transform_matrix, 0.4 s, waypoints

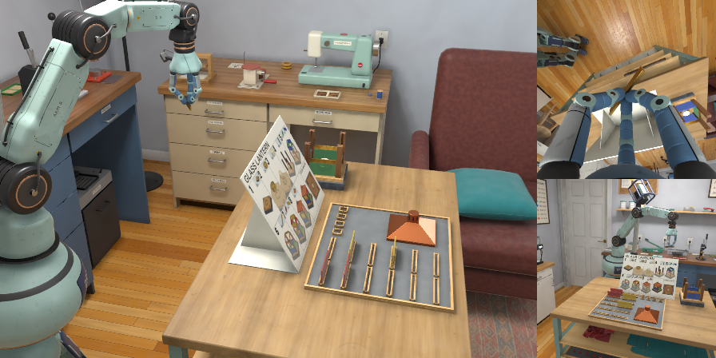R 467 327 1180, 0 0 -100, 100 4 0, 1, tips 0 -11 145, 4 4 145, -7 4 144. Base. Camera 139 -1271 1780, 30 83 -48, 94 -34 0
matrix: -0.041 0.999 -0.001 0.467 0.999 0.041 0.005 0.327 0.005 -0.001 -1.000 1.180; gripper: 0.001; thumb: 0.000 -0.011 0.145; index: 0.004 0.004 0.145; middle: -0.007 0.004 0.144
base: 0.000 0.000 0.000

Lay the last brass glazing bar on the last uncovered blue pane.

matrix: -0.041 0.999 -0.001 0.467 0.999 0.041 0.004 0.326 0.004 -0.001 -1.000 1.180; gripper: 0.000; thumb: 0.000 -0.001 0.140; index: -0.010 -0.005 0.136; middle: 0.003 -0.002 0.137
base: 0.032 0.068 -0.118
